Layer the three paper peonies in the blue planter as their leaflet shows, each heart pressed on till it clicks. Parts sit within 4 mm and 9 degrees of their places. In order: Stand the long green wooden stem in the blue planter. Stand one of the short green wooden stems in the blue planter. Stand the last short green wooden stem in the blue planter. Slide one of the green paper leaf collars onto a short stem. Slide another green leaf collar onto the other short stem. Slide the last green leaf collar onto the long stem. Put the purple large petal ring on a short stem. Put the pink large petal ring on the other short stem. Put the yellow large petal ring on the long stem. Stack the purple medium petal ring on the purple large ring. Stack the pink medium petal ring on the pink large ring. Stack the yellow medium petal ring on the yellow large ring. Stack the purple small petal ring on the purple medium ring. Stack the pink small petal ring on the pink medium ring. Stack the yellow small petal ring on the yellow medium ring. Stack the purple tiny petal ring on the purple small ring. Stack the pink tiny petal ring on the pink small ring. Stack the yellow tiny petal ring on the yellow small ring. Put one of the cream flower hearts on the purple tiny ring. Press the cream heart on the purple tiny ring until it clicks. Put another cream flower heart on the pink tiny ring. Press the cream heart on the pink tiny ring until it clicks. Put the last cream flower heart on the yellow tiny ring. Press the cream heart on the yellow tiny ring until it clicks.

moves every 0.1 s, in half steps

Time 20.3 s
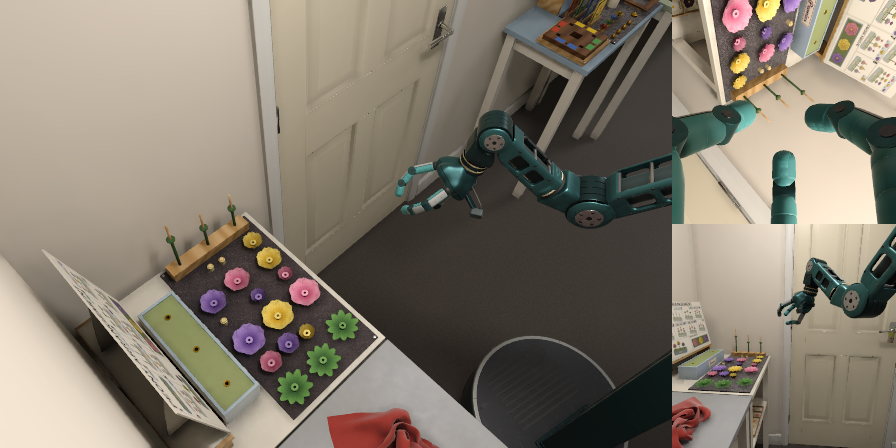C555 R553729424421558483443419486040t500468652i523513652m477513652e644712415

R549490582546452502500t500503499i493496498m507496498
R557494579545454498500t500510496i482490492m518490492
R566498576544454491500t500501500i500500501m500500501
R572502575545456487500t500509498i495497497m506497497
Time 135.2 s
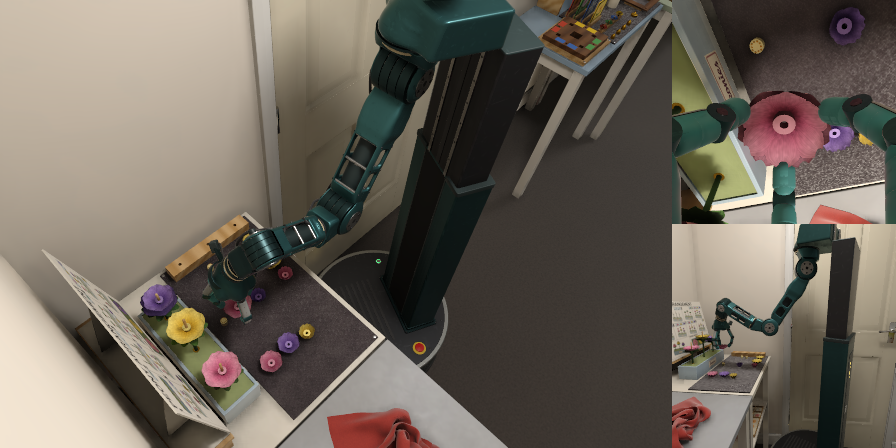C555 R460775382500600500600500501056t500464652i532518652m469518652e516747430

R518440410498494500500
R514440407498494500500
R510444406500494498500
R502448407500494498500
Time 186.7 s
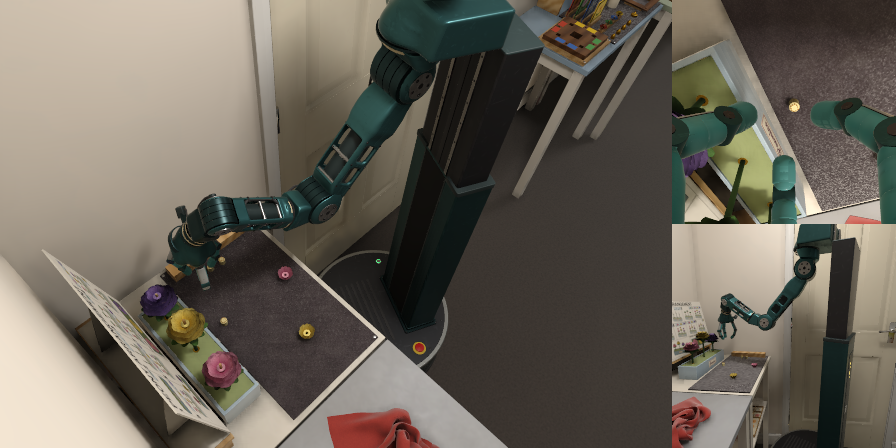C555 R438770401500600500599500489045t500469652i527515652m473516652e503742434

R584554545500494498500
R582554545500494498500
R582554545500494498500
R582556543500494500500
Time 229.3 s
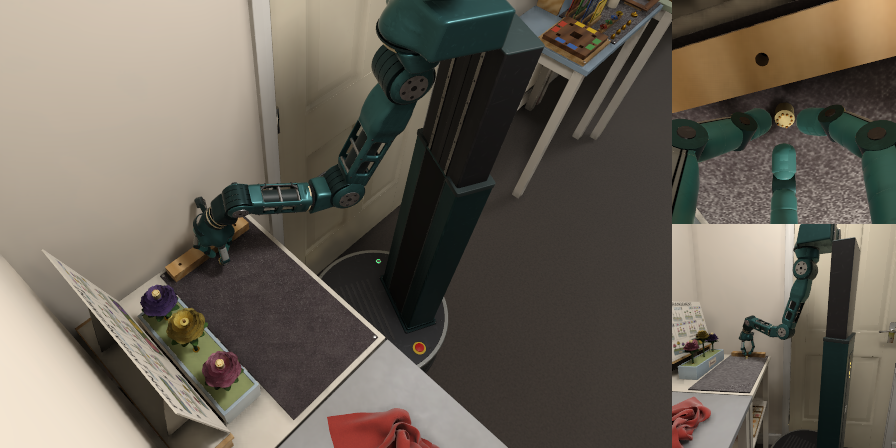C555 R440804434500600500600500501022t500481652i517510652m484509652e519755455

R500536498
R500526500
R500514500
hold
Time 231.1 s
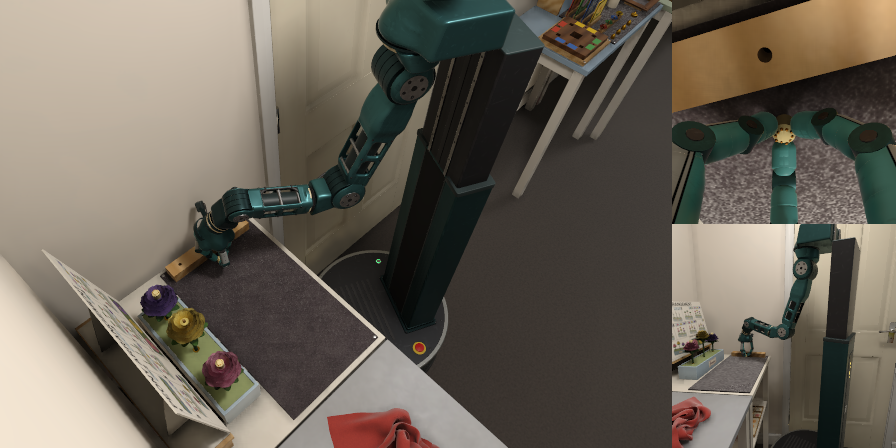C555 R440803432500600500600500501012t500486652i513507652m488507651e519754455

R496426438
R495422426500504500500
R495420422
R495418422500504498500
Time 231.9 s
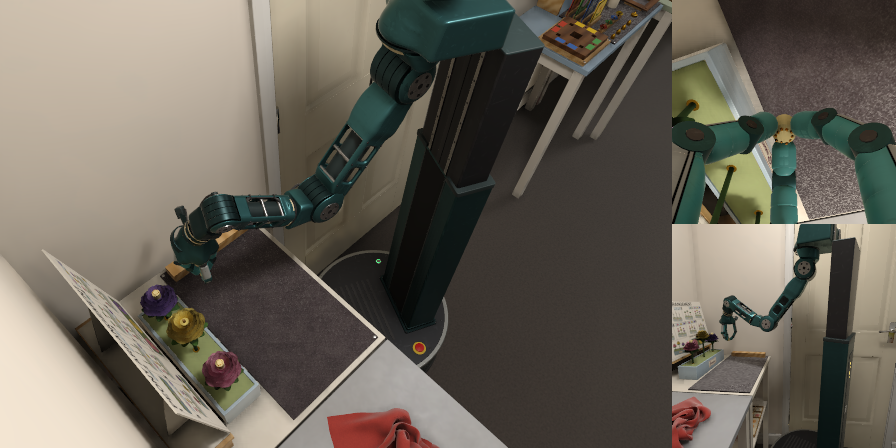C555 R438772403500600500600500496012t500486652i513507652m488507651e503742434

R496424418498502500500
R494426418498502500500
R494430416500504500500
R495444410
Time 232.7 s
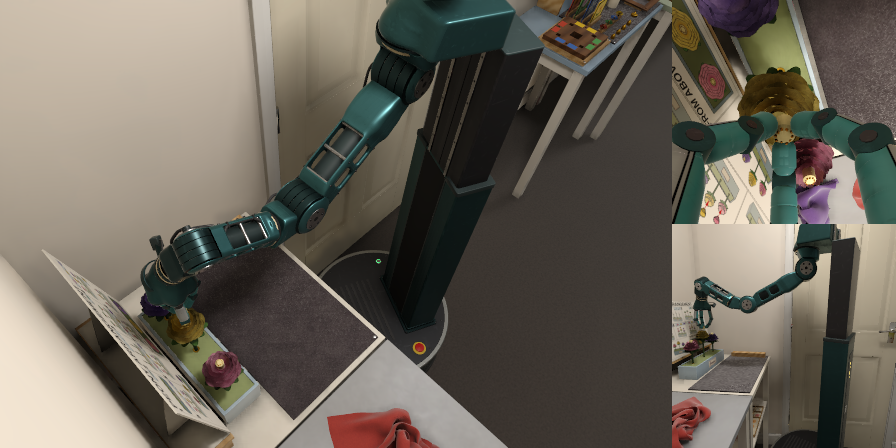C555 R436750366501600500600499492012t500486652i513507652m488507651e495717410

hold
hold
Rm509494495
R500502500
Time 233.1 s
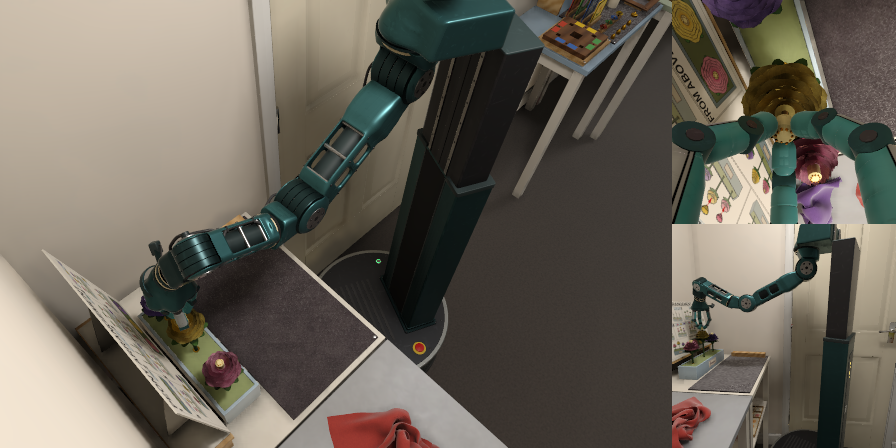C555 R435751365500600500600500492012t500486652i513507652m488507651e495716409

R500506500
R500508500
R500512502
R502512502
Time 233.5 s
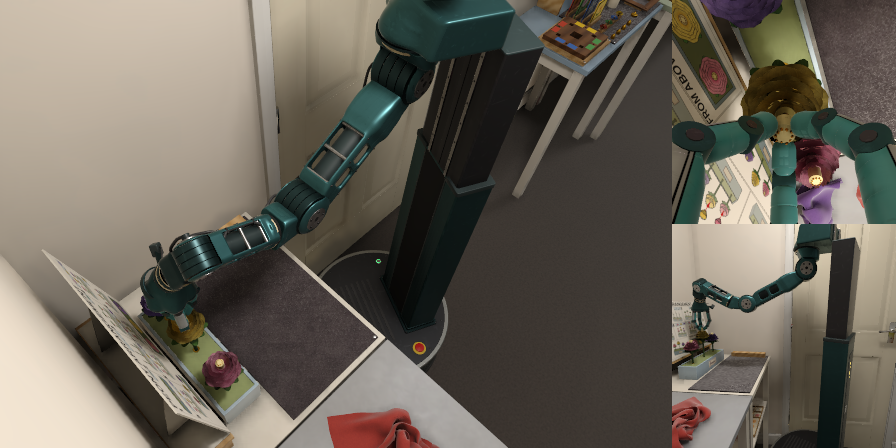C555 R435752365500600500600500492012t500486652i513507652m488507651e495717410

R502508502
R500502500
hold
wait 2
Rt500505498i493496497m506496497
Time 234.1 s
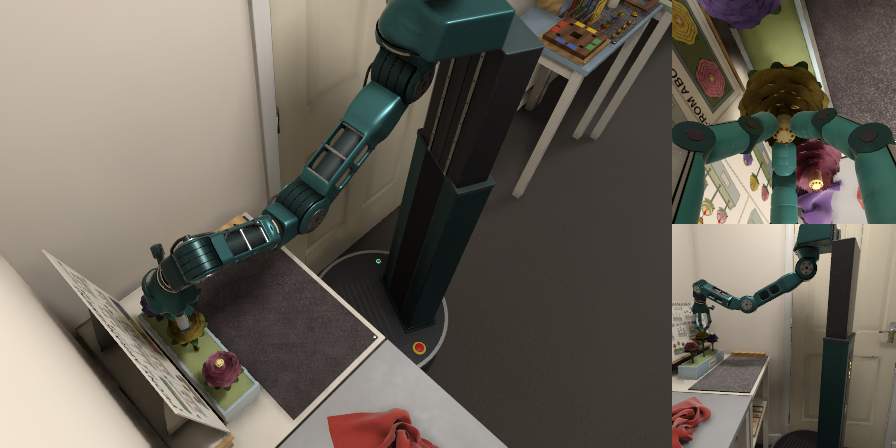C555 R436754365500600500600500492012t500486652i513507652m488507651e495718410

Rt500501499i498499499m501499499
Rt500499500i501500500m499500500
Rt500499500i501501500m499501500
Rt500498500i502501500m498501500
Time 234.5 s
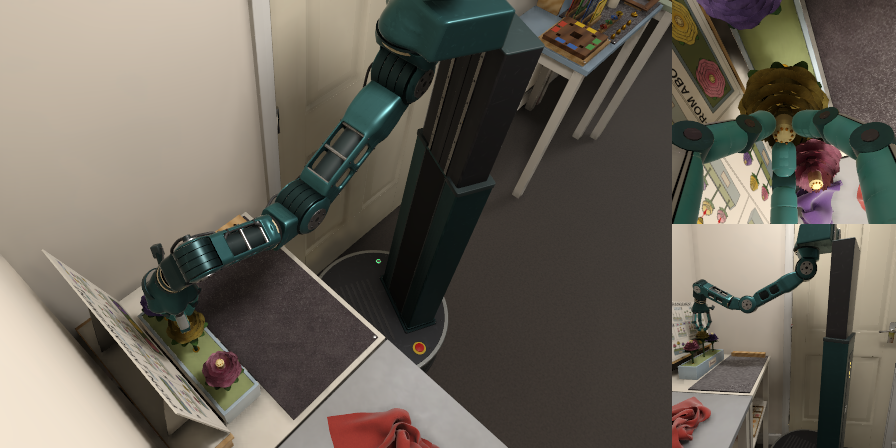C555 R436754365500600500600500492016t500484652i514508653m486508652e495718410

hold
hold
Rt500499500i501501500
R500496500t500499500m499501500
R500484500502502500500
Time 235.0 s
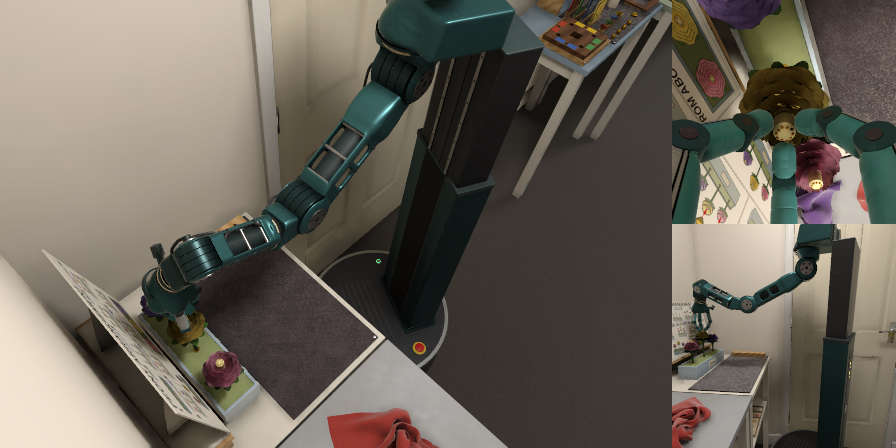C555 R436753365500600500600500492019t500482652i516509652m485509652e495717410

R500474500t500499501m499501501
hold
R500494500i501500500
hold
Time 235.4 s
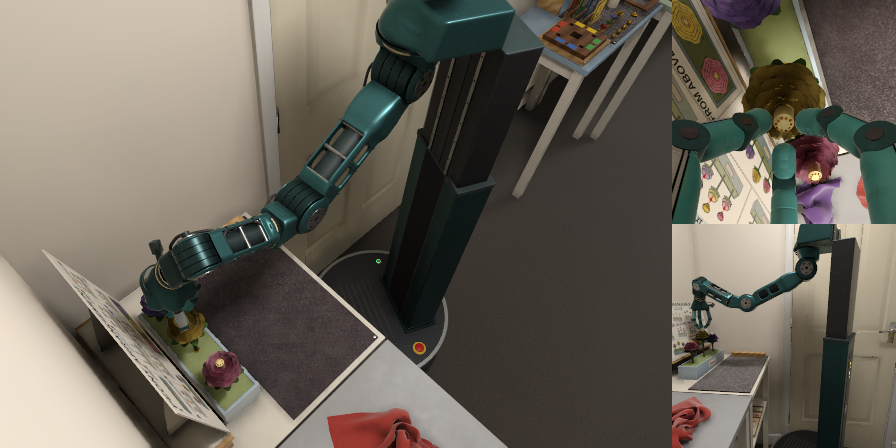C555 R436750365500600500600500491022t500481653i516509652m484510653e495716409

hold
Rt500505500i496498500m504498500
Rt500506500m505497500
Rt500506500i496497500m505497500
Rt500506500i495497500m505497500
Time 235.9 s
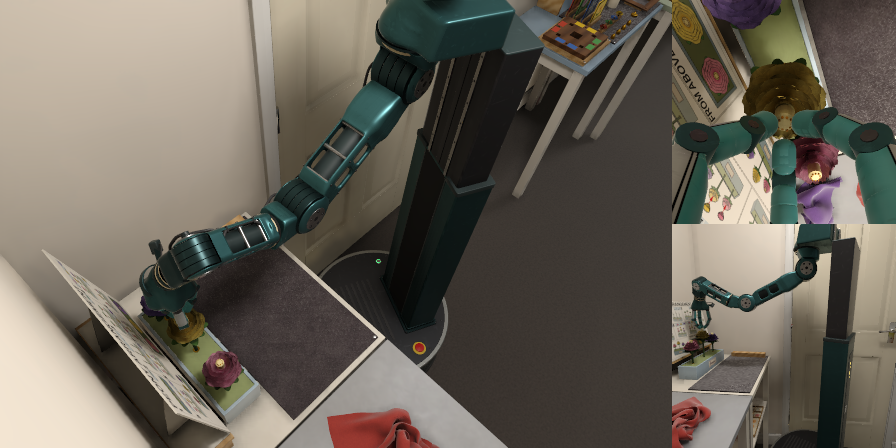C555 R436750365500600500600500491012t500487653i513508653m488507653e495716409

Rt500506500i495497500m505497500
Rt500506500i495497500m505497500
Rt500505499i495497499m506497499
Ri495497499
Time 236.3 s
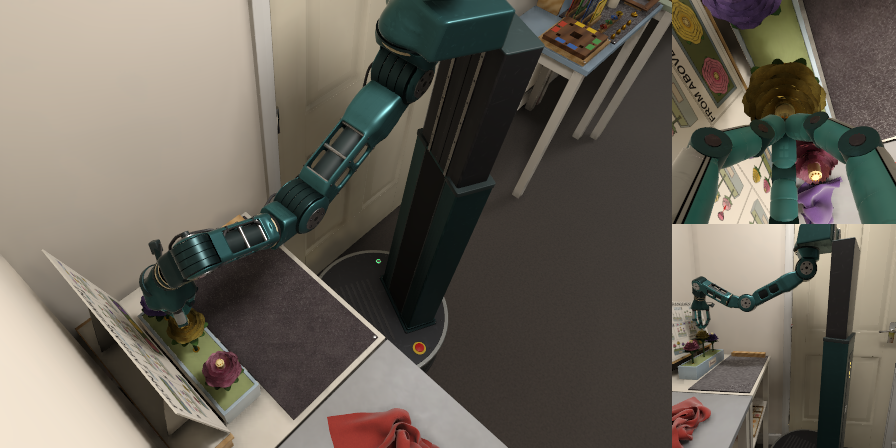C555 R436750365500600500600500491002t500492653i509505653m492505653e495716409

R500502500t500505498i495497498m506497497
R500506500t500506497i495497497m506496496
R498512500i495497497
R498514500
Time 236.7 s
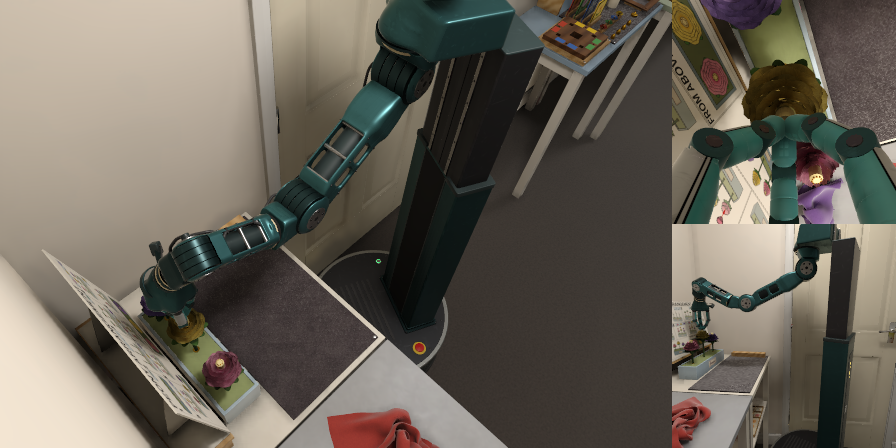C555 R435751365500600500600500491000t500493653i507504653m493504653e495716409

R500514502
R500516502t500507497i493496496m509495496
R500518502i492495495m509495495
R500518500
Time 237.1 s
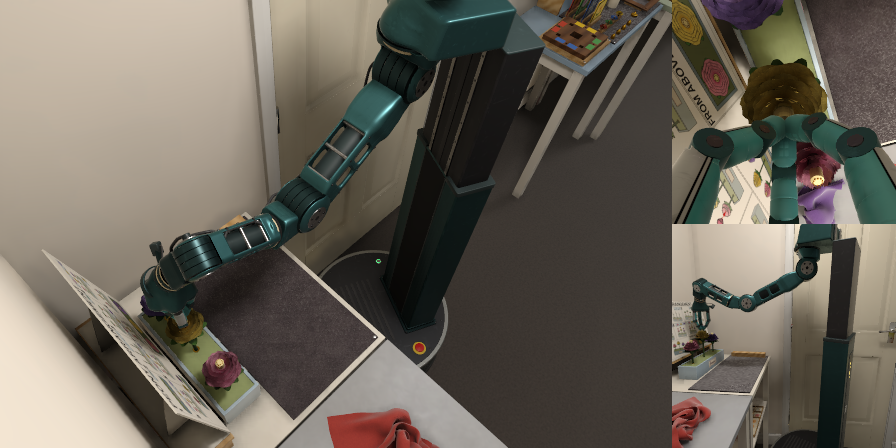C555 R435752365499600500600501491000t500493653i507504653m493504653e495716409

hold
hold
R500498500
R500482502t500504497i494497496m506496496
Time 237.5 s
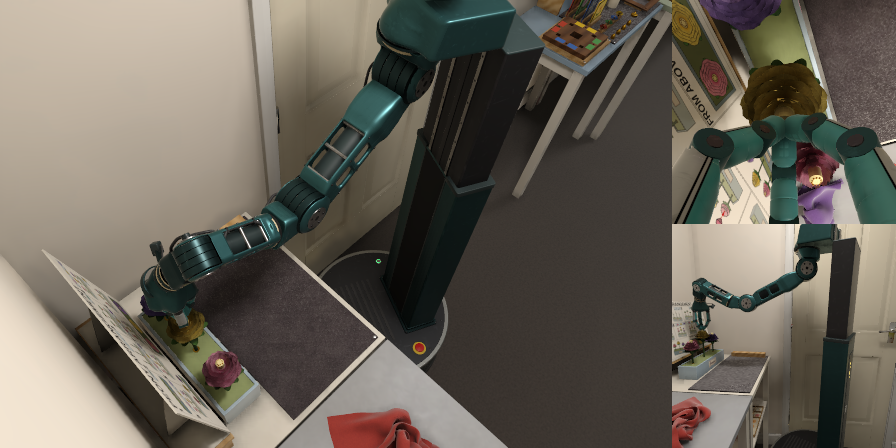C555 R435751365500600500600500491000t500493653i507504652m493504653e495716409

R498480500t500496498i502501498m499501498
Rt500489499i508505500m492505499
Rt500488500i509505501m490506500
Rm492505501
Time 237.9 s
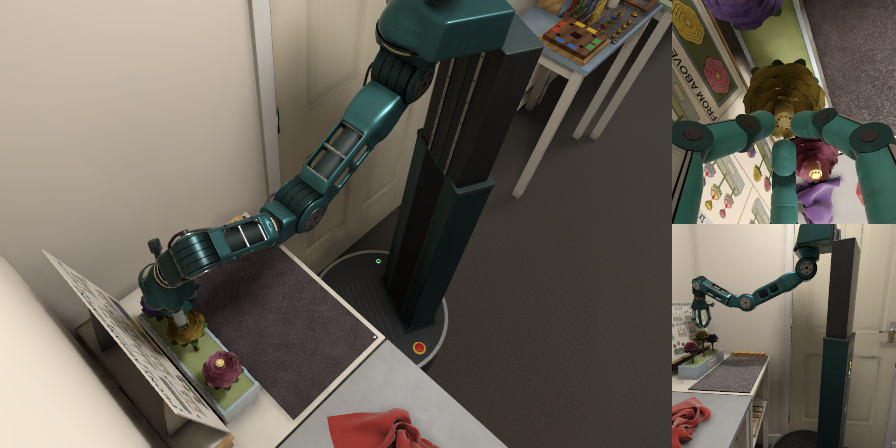C555 R435749365500600500600500491014t500484652i513507652m488507652e494715409

hold
hold
hold
hold
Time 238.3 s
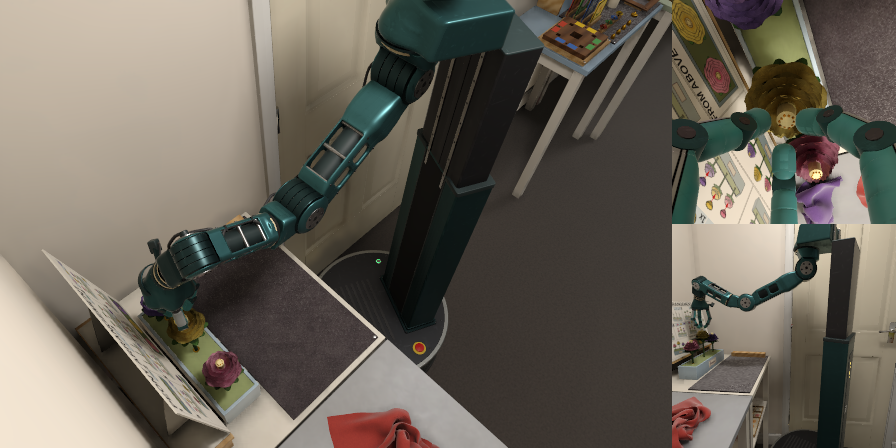C555 R435749365500600500600500491022t500480652i516509653m483510652e494715409

R517498517500498500500t500495500i505503500m495503500
R536500537500496500500t500490500i510506500m491505500
R557514557500494500500t500485500i514508500m487508500
R569526571500494500500t500483500i515509500m485509500
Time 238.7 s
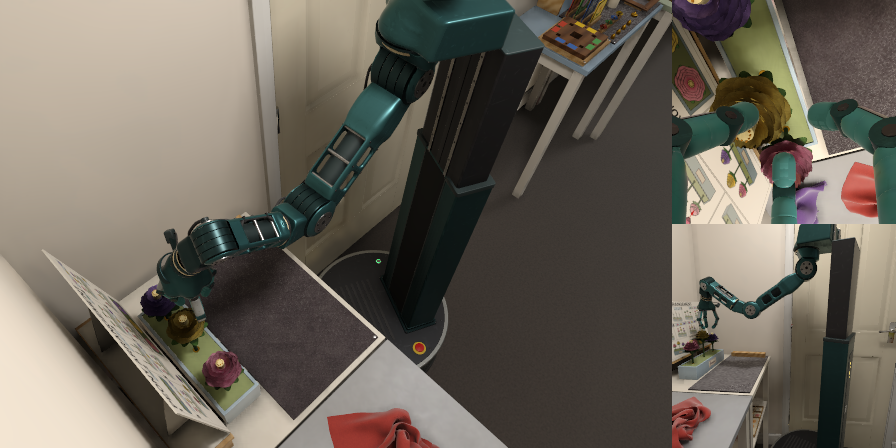C555 R442750372499600500600501494041t500471652i525514653m476514652e499724413

R576534578500494500500t500486500i513507500m487508500
R576536578500494498500
R576536578500494498500
R574536576502494498500
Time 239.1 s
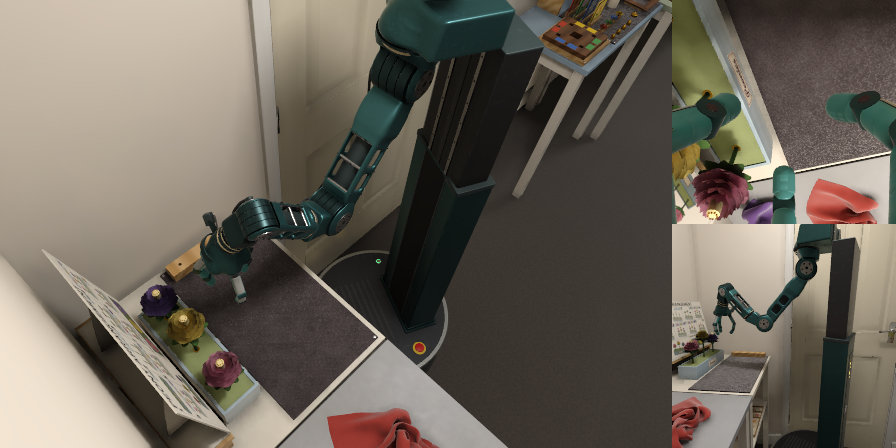C555 R460758390499600499600501499070t500457652i537521653m463521652e510742426

R564532566502494498500
R550526551
R529514529
R510506510
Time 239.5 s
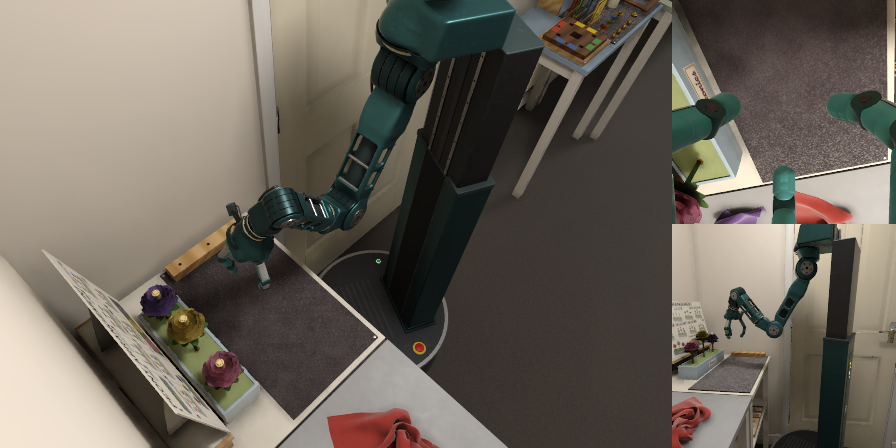C555 R469762399499600499600501501070t500457652i537522653m463522652e519750435

hold
hold
hold
hold
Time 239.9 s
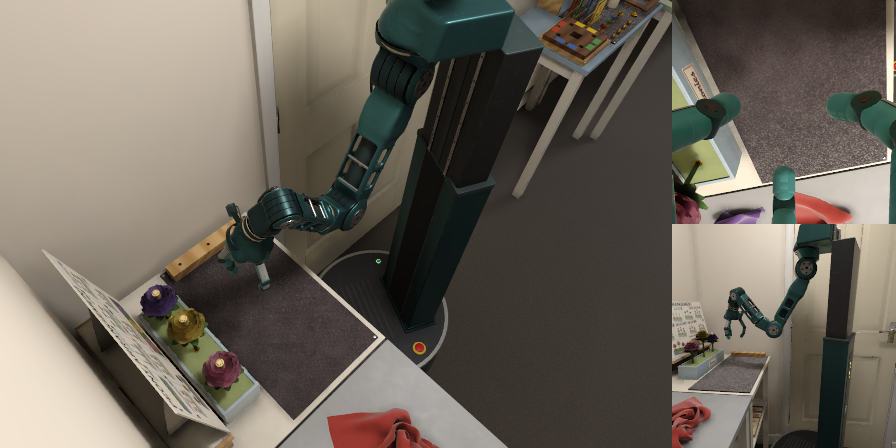C555 R469762399500600500600500501070t500457652i537522653m463522652e519750435

hold
hold
hold
hold
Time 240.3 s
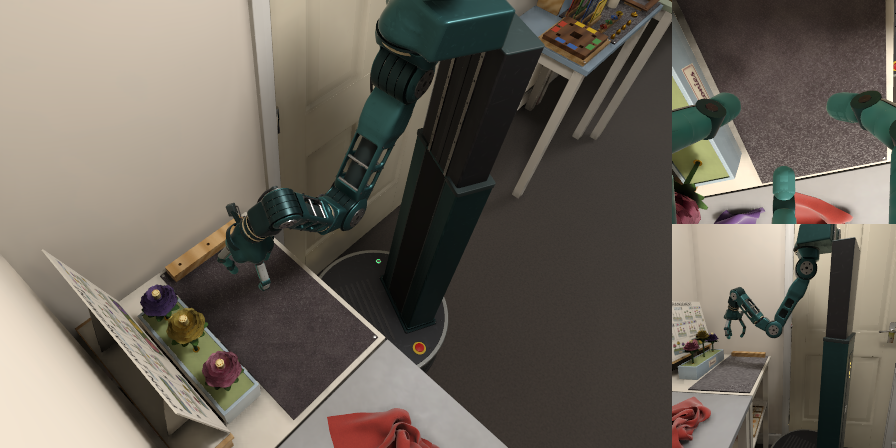C555 R469762399500600500600500501070t500457652i537522653m463522652e519750435

hold
hold
hold
hold
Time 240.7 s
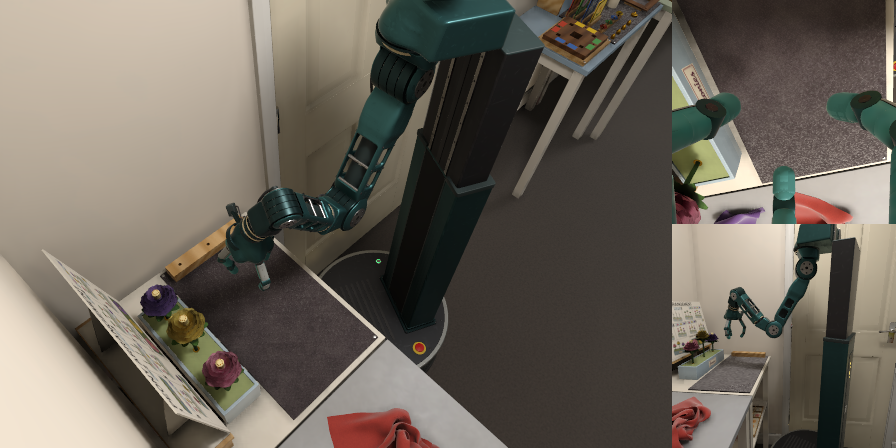C555 R469762399500600500600500501070t500457652i537522653m463522652e519750435

done
